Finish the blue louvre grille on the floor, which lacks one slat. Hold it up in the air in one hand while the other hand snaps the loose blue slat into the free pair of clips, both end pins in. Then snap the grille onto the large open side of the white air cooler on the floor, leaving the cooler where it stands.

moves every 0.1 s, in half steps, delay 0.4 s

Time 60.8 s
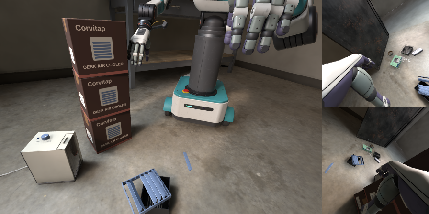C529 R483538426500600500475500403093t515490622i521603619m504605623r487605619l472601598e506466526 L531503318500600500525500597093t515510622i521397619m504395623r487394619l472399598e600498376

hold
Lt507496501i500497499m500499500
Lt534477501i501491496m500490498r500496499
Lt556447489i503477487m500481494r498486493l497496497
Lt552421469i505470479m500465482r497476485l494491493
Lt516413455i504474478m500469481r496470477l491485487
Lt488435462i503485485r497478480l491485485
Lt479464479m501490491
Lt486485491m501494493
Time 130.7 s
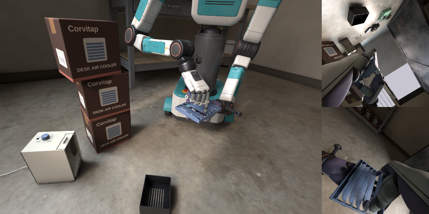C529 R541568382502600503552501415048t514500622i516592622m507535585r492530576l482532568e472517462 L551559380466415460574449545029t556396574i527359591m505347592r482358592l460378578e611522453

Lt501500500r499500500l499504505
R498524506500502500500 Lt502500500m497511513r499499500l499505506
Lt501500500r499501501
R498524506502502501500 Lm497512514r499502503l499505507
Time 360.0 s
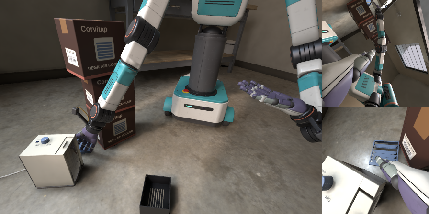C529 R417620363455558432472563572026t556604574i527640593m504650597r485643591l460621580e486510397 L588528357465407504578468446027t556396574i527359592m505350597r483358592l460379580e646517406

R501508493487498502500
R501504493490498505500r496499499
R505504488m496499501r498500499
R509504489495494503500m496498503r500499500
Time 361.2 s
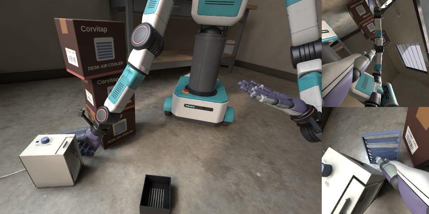C529 R421621359457551425464566566028t556604574i527640593m508653593r482641593l460621580e490515402 L588528357465407504578468446027t556396574i527359592m505350597r483358592l460379580e646518406

hold
Rm491495505
Rm491497503
Rm491497503
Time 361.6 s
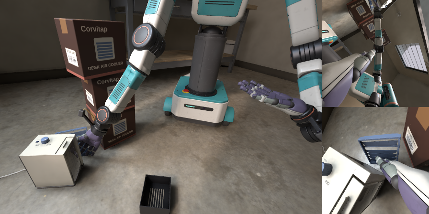C529 R421621359457551425464566566027t556604574i527640593m506651596r482642592l460621580e491515401 L588528357465407504578468446027t556396574i527359592m505350597r483358592l460379580e646518406

Rm491495504
Rm491495504
hold
Ri500501499m491494506
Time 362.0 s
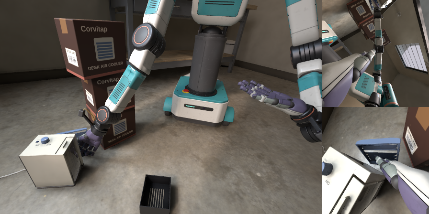C529 R421621359457551425463566566026t556604574i527640593m506650597r482642592l460621580e491514401 L588528357465407504578468446027t556396574i527359592m505350597r483358592l460379580e646518406

R502504491493498499500
R505506491494494500500
R508506491496490502500i500500499
R511506491496488502500i500499500
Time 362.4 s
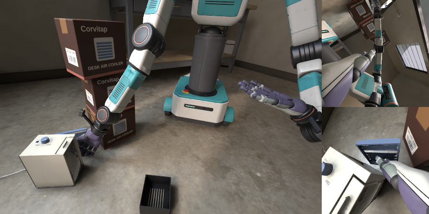C529 R421621359457551425463566566026t556604574i527639593m505650596r482642592l460621580e491515401 L588528357465407504578468446027t556396574i527359592m505350597r483358592l460379580e646518406

R511506491496488502500i500501499m491494506
R509506492496488502500i501502498
R508506491494490500500
R507506492493494499500i501502497
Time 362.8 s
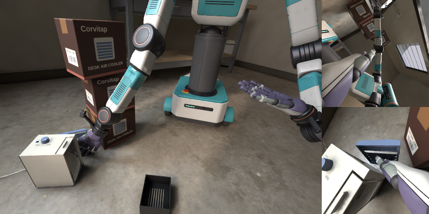C529 R423621359461552424458563565025t556604574i526638594m505649597r482642592l460621580e493515402 L588528357465407504578468446027t556396574i527359592m505350597r483358592l460379580e646518406

Ri502504494
R501504493491498498500
Ri501503495
Ri501502497
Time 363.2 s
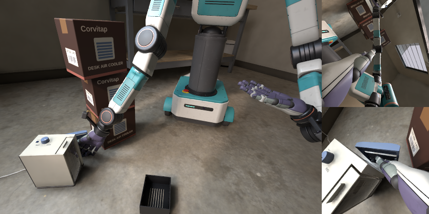C529 R425622359464553423453561564025t556604574i526639594m504649597r482642592l460621580e494516403 L588528357465407504578468446027t556396574i527359592m505350597r483358592l460379580e646518406

Ri501501498
hold
Ri501502498m490495506
hold
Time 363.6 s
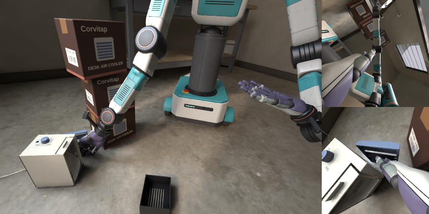C529 R425622359465553423452560564026t556604574i527639592m505649597r482642592l460621580e494517404 L588528357465407504578468446027t556396574i527359592m505350597r483358592l460379580e646518406

Rm490495505
R501502493491498498500m490493507
R504504493493496499500i500501499m490492507
R504504493496494499500m490493507
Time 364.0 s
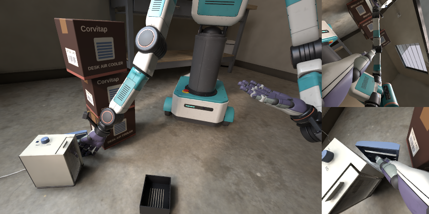C529 R425622359464553423452560564025t556604574i527639592m505649598r482642592l460621580e494517404 L588528357465407504578468446027t556396574i527359592m505350597r483358592l460379580e646518406

R505506494497492500500m490494506
R507506492497492500500i501502498m490496503
R507506495499492502500i501502497m491493506
R507504495499492502500i501503497
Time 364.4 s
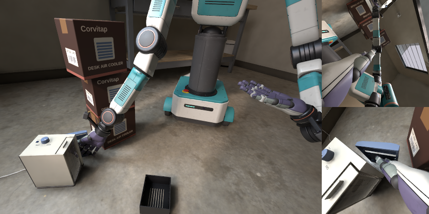C529 R425622359465554423451559564025t556604574i527639593m505649598r482641593l460621580e494517404 L588528357465407504578468446027t556396574i527359592m505350597r483358592l460379580e646518406

R505504497i501503497m492497502
R503504497496496499500m493499501r501501499
Ri501503496m494499500
R501504498i501502498m494499500
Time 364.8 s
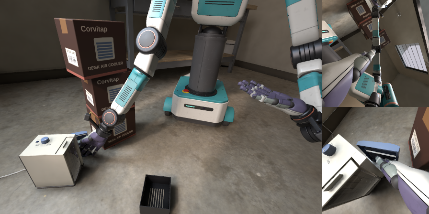C529 R427623359468556423445555563025t556604574i527640592m502647600r482641593l460621580e495517405 L588528357465407504578468446027t556396574i527359592m505350597r483358592l460379580e646518406

Rm495499501
Rm495499500
Rm496500500
hold
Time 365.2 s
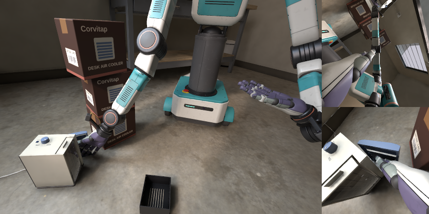C529 R427623358469556423444555562026t556604574i527641591m502648599r483642593l460621580e494518405 L588528357465407504578468446027t556396574i527359592m505350597r483358592l460379580e646517406

Rm496500499
Rm496501499
Rm497501498
R500502500
R500500500494500498500m497500500
Rm497498501
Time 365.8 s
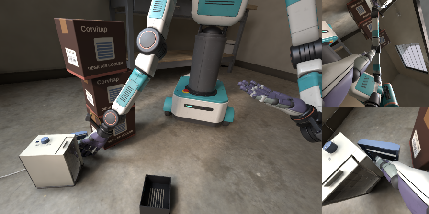C529 R427623358469556423444555562026t556604574i528641591m503648599r483642593l460621580e494518405 L588528357465407504578468446027t556396574i527359592m505350597r483358592l460379580e646518406

R501500498i499500499
R501500498497500497500m497499500
hold
Rm498501499
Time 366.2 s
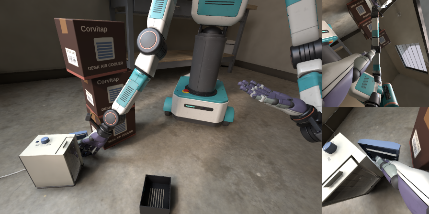C529 R427623358469555422444556561027t556604574i528642590m503650597r483642593l460621580e495518406 L588528357465407504578468446027t556396574i527359592m505350597r483358592l460379580e646518406

R501498498i500500501m498501499
R501498498497500497500i500499502
Rm499499501
R503498500
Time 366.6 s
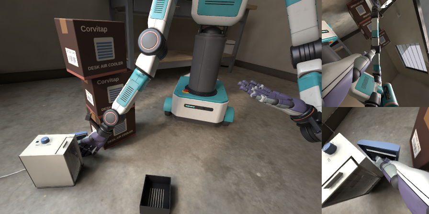C529 R427623358470555422445557561027t556604574i527641590m503650596r483642593l460621580e495518405 L588528357465407504578468446027t556396574i527359592m505350597r483358592l460379580e646518406

R503496500
Rm500499502
R502496501m501500501
R503494503m502500500
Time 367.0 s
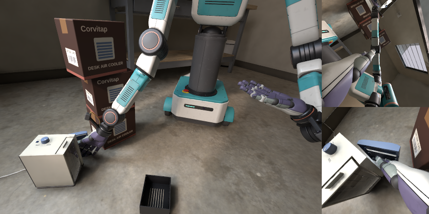C529 R427623358470554422445558561027t556604574i527641591m503651595r483642593l460621580e496518405 L588528357465407504578468446027t556396574i527359592m505350597r483358592l460379580e646518406

R503492500497500500500
R501490498497502500500
R500492500498504499500
hold
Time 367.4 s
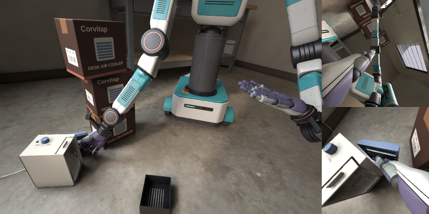C529 R428622358470554421445558560026t556604574i527640592m503649597r483642593l460621580e498518405 L588528357465407504578468446027t556396574i527359592m505350597r483358592l460379580e646518406

hold
hold
hold
R500494500497502500500
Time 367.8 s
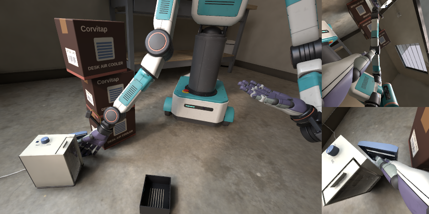C529 R428620358469553421446559560026t556604574i527640592m504649597r483642593l460621580e502518404 L588528357465407504578468446027t556396574i527359592m505350597r483358592l460379580e646518406

R500488500496504499500
R501484498496506499500
R500478497494510498500
R501474496491510498500
R498468496493510499500
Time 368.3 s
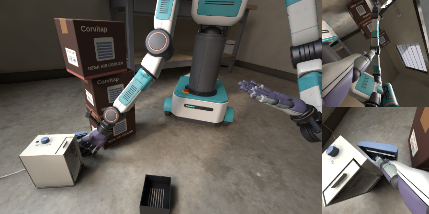C529 R428620358469553421447560560026t556604574i527640592m504649597r483642593l460621580e503518404 L588528357465407504578468446027t556396574i527359592m505350597r483358592l460379580e646518406

R500468497493512499500
R500466494491512498500
R500462494493512499500
R500456494496510499500e527470460
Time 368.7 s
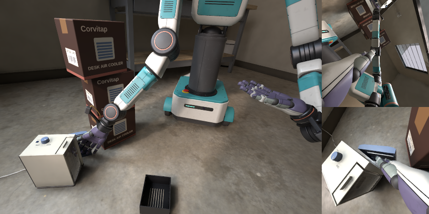C529 R428615357464549420452564561026t556604574i527640592m504649597r483642593l460621580e510516400 L588528357465407504578468446027t556396574i527359592m505350597r483358592l460379580e646518406

R499452492499508502500e524462452
R499450492503506503500e519458451
R501446490509500502500e515448444
R501444490516494503500e507440440
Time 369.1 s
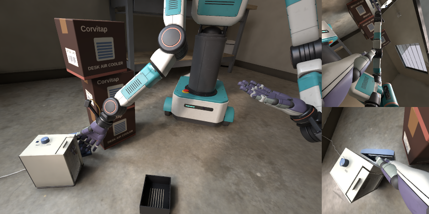C529 R428608357458545421458567561026t556604574i527640592m504649597r483642593l460621580e515514395 L588528357465407504578468446027t556396574i527359592m505350597r483358592l460379580e646518406

R497454497522494506500e498444448
R490464505524494505500e489452458
R486468509526494507500e485456463
R485470511526494507500e482458469
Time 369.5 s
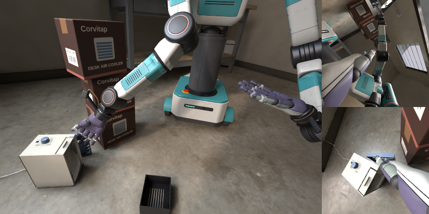C529 R428597355455547424459565564026t556604574i527640592m504649597r483642593l460621580e519504384 L588528357465407504578468446027t556396574i527359592m505350597r483358592l460379580e646518406

R483484517524496505500e474470478
R477498523522500506500
R477508523520502504500
R480506520516502503500
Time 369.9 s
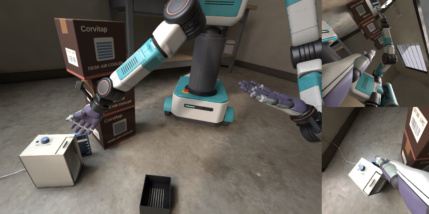C529 R426588356456558431453551572026t556604574i527640592m504649597r483642593l460621580e518493374 L588528357465407504578468446027t556396574i527359592m505350597r483358592l460379580e646518406

R487502515510500504500
R494502510507500501500
R496500505
hold
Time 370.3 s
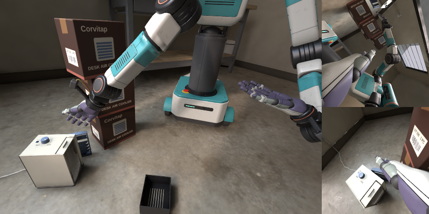C529 R421588361454568443451534580026t556604574i527640592m504649597r483642593l460621580e510488371 L588528357465407504578468446027t556396574i527359592m505350597r483358592l460379580e646518406

hold
hold
Rt514491503i499498502m500500501
Rt530463517i497495504m500496503r501498501l501500500
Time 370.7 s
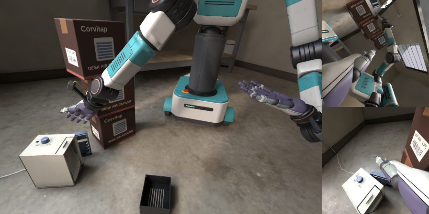C529 R420588363454570446451530581026t556604574i527640592m504649597r483642593l460621580e509488371 L588528357465407504578468446027t556396574i527359592m505350597r483358592l460379580e646518406

Rt523428533i496493505m500490505r502496503l503501500
Rt489402538i496492505m500485505r503496503l506502498
Rt443397520m500490501r504495504l506503496
Rt435425500r503495504l505502497
Rt454458488m500496500r502495503
Rt480483490
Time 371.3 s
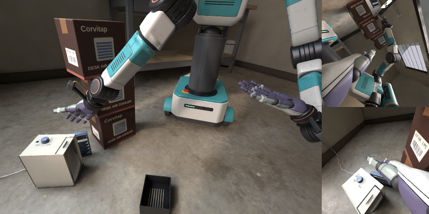C529 R420588363454570446451531581053t582572590i524636596m504645600r484640594l461621580e509488371 L588528357465407504578468446027t556396574i527359592m505350597r483358592l460379580e646518406

Rt493500497i500499501m500496502r500497502l501500501
R499498502t498507503i500496504m500494505r500495505l501497504
R497498503500502500500t499509508i500492508m500492508r500492508l502495507
R497498503499504502500t500511508i500490509m500490509r500490509l503493509
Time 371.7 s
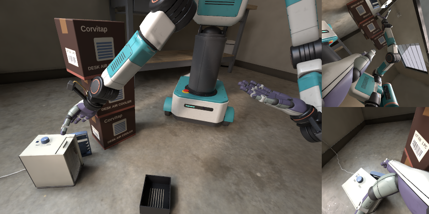C529 R420588363454570446451531581093t519466610i522630599m504634602r488633599l468624577e509488371 L588528357465407504578468446027t556396574i527359592m505350597r483358592l460379580e646518406

R497498503t500504504i500489509m500489509r500489509l503492509
R497498503500502500500t500504502i500489508m500489508r500489508l502492508
R496498505500504500500t500503501i500494504m500495504r500494504l501496504
R497500503t500506503i500494504m500495504r500494504l500496504
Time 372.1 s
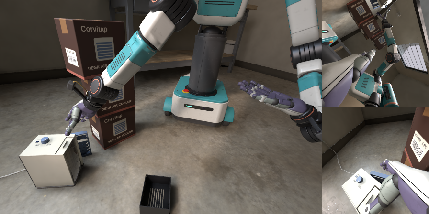C529 R419588363453570446451531582093t515472612i522625604m504626609r488626605l469620582e509488371 L588528357465407504578468446027t556396574i527359592m505350597r483358592l460379580e646518406

R497500503500502500500t500508503i500495503m500495503r500495503l500495504
R496500505500504500500t500507502i500495503m500494503r500495503l500492506
R495498503500504503500t500505502i500495503m500494503r500494503l500495504
R495498503t500506503i500495503m500495503r500495503l500495503
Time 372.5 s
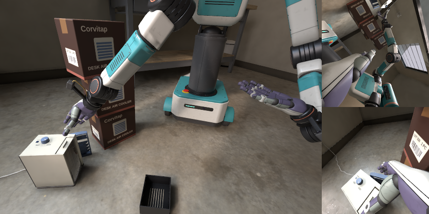C529 R419588364452570447453531583093t515477616i522614613m504615617r488615614l472612590e508488370 L588528357465407504578468446027t556396574i527359592m505350597r483358592l460379580e646518406

R496500505500504500500t500507503i500495503m500495503r500495502l500496503
R495500506t500508501i500495502m500495501r500495501l500495503
R496500505502504501500t500508500i500495502m500494500r500494500
R498502506t500507500i500493502r499495500l500496502
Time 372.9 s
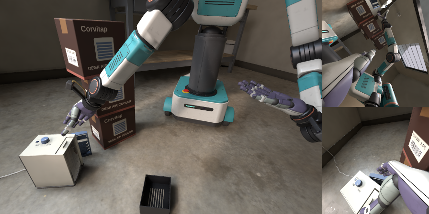C529 R418588365450569448455530584093t515485619i521608616m504609621r488609617l472605596e507488370 L588528357465407504578468446027t556396574i527359592m505350597r483358592l460379580e646518406

R496500505502504501500i500492502m500495500r499495500l500495503
R495500506503504500500t500505500i500493502m500494500r500495500
R495500506503504500500t500505500i500497501m500493500r500495500
R493502508i500498501r500495500l501497501
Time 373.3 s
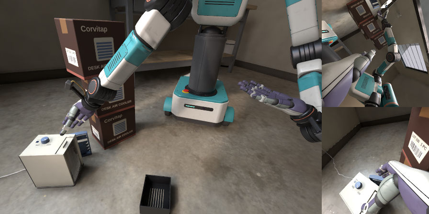C529 R417589366448569450457529586091t515496622i521601620m504602623r488601619l472600599e505488371 L588528357465407504578468446027t556396574i527359592m505350597r483358592l460379580e646518406

R495502506503502500500t500504500i500497501m500494500r500494500l501496502
R495502509503504500500t500503500i500496501m500494500r500495500l501494503e482494500
R495500506503504500500t500504500i500495501m500494500r500494500l500493503e482494500
R495502506503502500500t500507500i500495501m499495500r500495500l500492503e483496501
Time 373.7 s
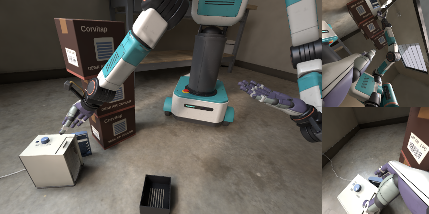C529 R416589367446570453459528587079t515501622i521594622m504596623r488596619l471595602e503487370 L588528357465407504578468446027t556396574i527359592m505350597r483358592l460379580e646518406

R496504507506502500500t500509500i500495500m499494500r500494500l500496501e482496500
R495504509506502500500t500509500i500493500r500495500l500496501e479496500
R493504508506502500500t500507500i500491500m500495500r500494500l500495501
R493504508504502498500t500506500i500490500m500495500r500495500l500496501
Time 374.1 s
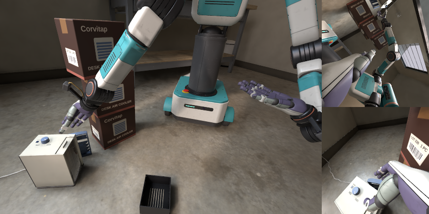C529 R414590369445571456461526589068t515506622i521589623m505588623r487588619l472588605e499486371 L588528357465407504578468446027t556396574i527359592m505350597r483358592l460379580e646517406

R495504509505502497500t500505500i500495500m500494500r500494500l500497501
R496504507507500498500t500506500i500496500m500493500r500495500l500496501
R498506509508498497500t500506500i500495500r500495500
R496510510510498495500t500505500i500495500m500495500r500495500l500495501
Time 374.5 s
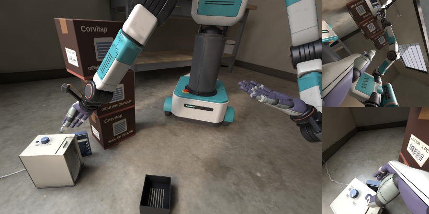C529 R413591370445573459463522590052t515515622i521582623m504583623r488583619l472582606e496486371 L588528357465407504578468446027t556396574i527359592m505350597r483358592l460379580e646518406

R495508509510498495500t499499500i500496500m500495500r500495500l500495501
R496508507508498494500t499501500r500496500
R498508509508498494500t500507498i500495499m500499499
R499508510511496494500t500501500i500499500m501500500l500502500
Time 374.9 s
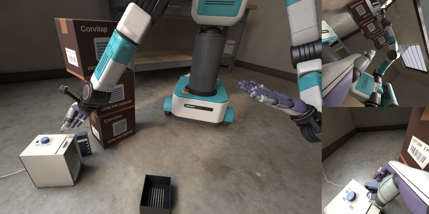C529 R412592372447576463463519591038t516522622i521574623m504575623r488576619l472578607e492485371 L588528357465407504578468446027t556396574i527359592m505350597r483358592l460379580e646518406

R499508510512494492500t500503499i500498500m500499500l501500500
R499510510511494491500t501512497i500493499m500496500
R501510508511494491500t500499500i500501500m500499500
R501510508512494492500l500499500
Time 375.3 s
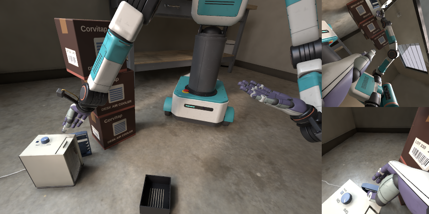C529 R412594374450581468462514592031t515524622i521570623m504570623r488571619l472573608e487485373 L588528357465407504578468446027t556396574i527359592m505350597r483358592l460379580e646517406

R501510508512494492500
R499510507511494491500
R499508507509494492500
R500504506507496495500m500501500
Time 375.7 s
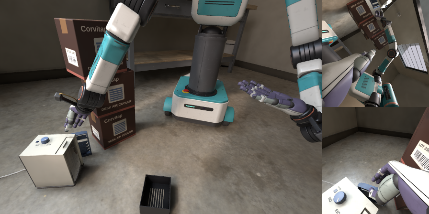C529 R412597377457586473459508591019t516532620i521565622m504568622r488571619l473573608e485486374 L588528357465407504578468446027t556396574i527359592m505350597r483358592l460379580e646517406

R500502503505498497500
hold
hold
hold
